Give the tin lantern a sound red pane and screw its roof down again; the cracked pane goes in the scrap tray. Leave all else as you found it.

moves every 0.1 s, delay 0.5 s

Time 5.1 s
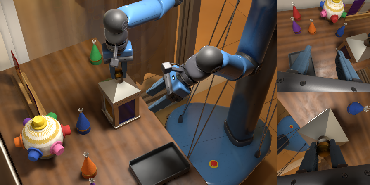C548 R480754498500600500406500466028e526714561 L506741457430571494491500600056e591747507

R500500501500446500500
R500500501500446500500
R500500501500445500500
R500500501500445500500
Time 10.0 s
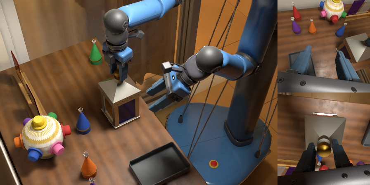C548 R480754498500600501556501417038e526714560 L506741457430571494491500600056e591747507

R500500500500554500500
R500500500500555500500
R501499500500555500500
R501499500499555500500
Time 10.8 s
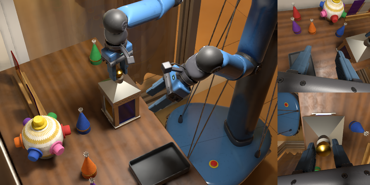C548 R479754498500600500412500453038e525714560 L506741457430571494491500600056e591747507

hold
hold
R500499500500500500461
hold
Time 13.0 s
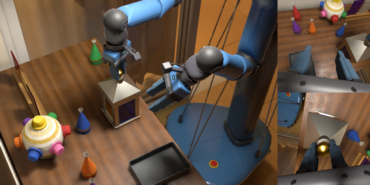C548 R480754498501600500462500407028e525714560 L506741457430571494491500600056e591747507

R499500500500445500500
R499500500500445500500
R499500500500445500500
R499500500500446500500
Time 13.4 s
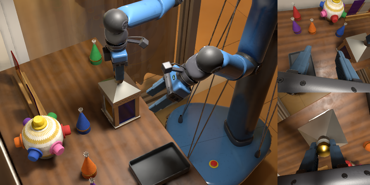C548 R480754498500600501543500410028e525714560 L506741457430571494491500600056e591747507

R500500500500446500500
R500500500500445500500
R500500500500445500500
R500500500500445500500
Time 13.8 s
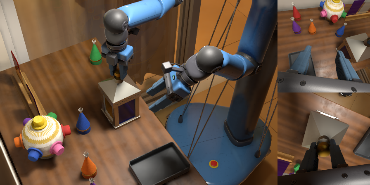C548 R480754498500600501598500482028e526714560 L506741457430571494491500600056e591747507

R500500500500445500500
R500500501500446500500
R500500501500445500500
R500500500500445500500
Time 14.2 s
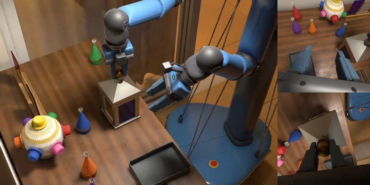C548 R480754498499600500580500560028e526714560 L506741457430571494491500600056e591747507

R500500500500446500500
R500500501500445500500
R500500501500458500500
R500500501500480500500
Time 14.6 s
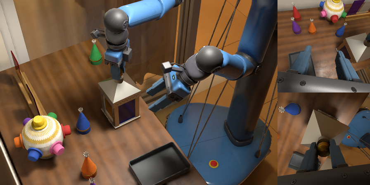C548 R479753498499600500509500600028e526715561 L506741457430571494491500600056e591747507

hold
hold
R500500501500500500510
hold
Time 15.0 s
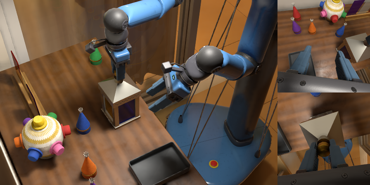C548 R480753498500600499442500582028e526715561 L506741457430571494491500600056e591747507

hold
hold
hold
hold
R500499500500504500500
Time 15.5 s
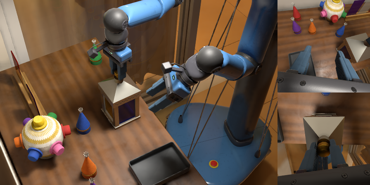C548 R480753498500600499434500575028e526715561 L506741457430571494491500600056e591747507

R500499499500523500500
R500500499500544500500
R501500500500553500500
R501500501500554500500
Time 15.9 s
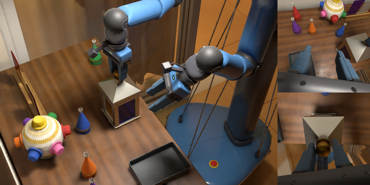C548 R479754498500600499435500576038e526715561 L506741457430571494491500600056e591747507

R500500500500554500500
R500499500500555500500
R500499500500555500500
R500500500500554500500
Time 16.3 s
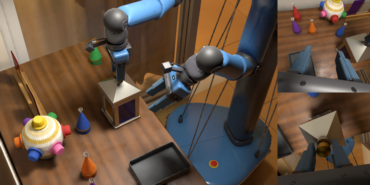C548 R479754498500600500494500600038e526715561 L506741457430571494491500600056e591747507

R500500500500554500500
R500500500500555500500
R500500501500555500500
R501499501500555500500
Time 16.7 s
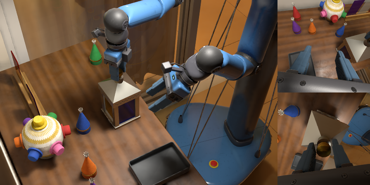C548 R479753498499600500563501578038e526715561 L506741457430571494491500600056e591747507

R501499500500554500500
R500500500500554500500
R500500500500555500500
R500500500500555500500
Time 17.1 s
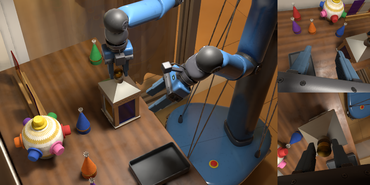C548 R479754498499600500600501506038e526714560 L506741457430571494491500600056e591747507

R500500500499554500500
R500499500499554500500
R500499501500555500500
R500500500500555500500
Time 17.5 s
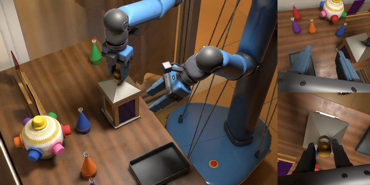C548 R479754498500600501572501430038e526714560 L506741457430571494491500600056e591747507

R501500500500554500500
R501499500500554500500
R500500500500555500500
R500500500500555500500
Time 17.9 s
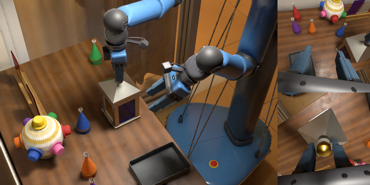C548 R479753498500600500496500400038e525714560 L506741457430571494491500600056e591747507

R500499500500555500500
R500499500500555500500
R500500500500554500500
R500500500500550500500
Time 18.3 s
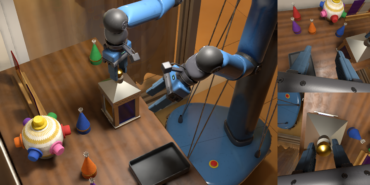C548 R479754498500600500417501444038e525714560 L506741457430571494491500600056e591747507

R500500501500532501500
hold
R501500500500501500500
R501500500500500500461
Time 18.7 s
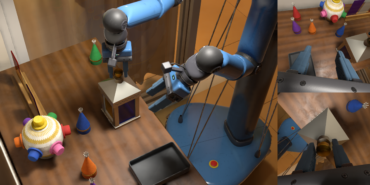C548 R479754498501600500401501513038e525714560 L506741457430571494491500600056e591747507

hold
hold
hold
R500499500
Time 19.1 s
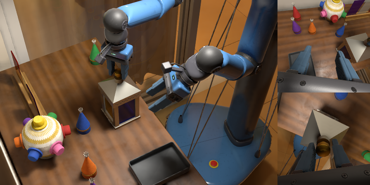C548 R480754498500600500408500540038e526714561 L506741457430571494491500600056e591747507

hold
R500499500500496500500
R500499500500477500500
R500499500500456500500
R500499500500447500500
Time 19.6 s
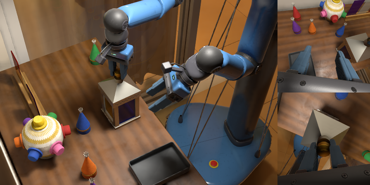C548 R480754498500600500408500540028e526714561 L506741457430571494491500600056e591747507

R500499500500446500500
R500499500500445500500
R500499500500445500500
R500499500500445500500
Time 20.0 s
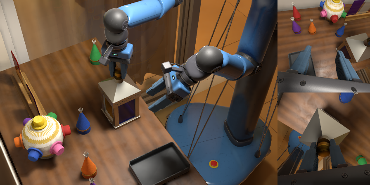C548 R480754498500600500400500496028e526714561 L506741457430571494491500600056e591747507

R500499500500445500500
R500499500500446500500
R500499501500446500500
R500499501500445500500
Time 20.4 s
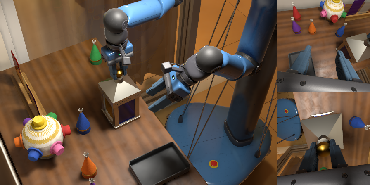C548 R479754498500600500428500431028e526714561 L506741457430571494491500600056e591747507

R500499501501445500500
R500499501500446500500
R500499501500445500500
R500499501500445500500
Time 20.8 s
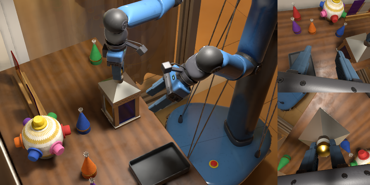C548 R479754498500600500502500400028e526714560 L506741457430571494491500600056e591747507

R500499501500445500500
R500499501500445501500
R500499501500446501500
R500499501500446500500
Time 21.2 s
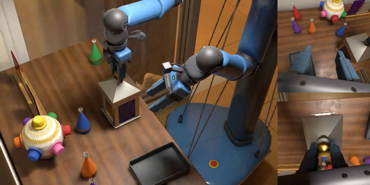C548 R479754498500600500576500435028e525714560 L506741457430571494491500600056e591747507

R500499501500445500500
R500499501500445501500
R500499501500445501500
R500499501500446500500
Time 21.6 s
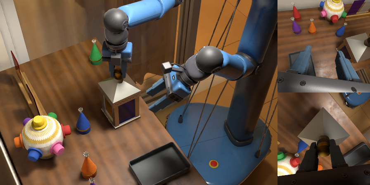C548 R480753498500600500597500523028e526714561 L506741457430571494491500600056e591747507

R500499501500446500500
R500499501500445500500
R500499500500445500500
R500499500500445500500
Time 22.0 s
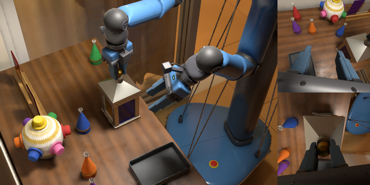C548 R480753498500600500557500582028e526714561 L506741457430571494491500600056e591747507

R500499500499449500500
R500499500500468500500
hold
hold
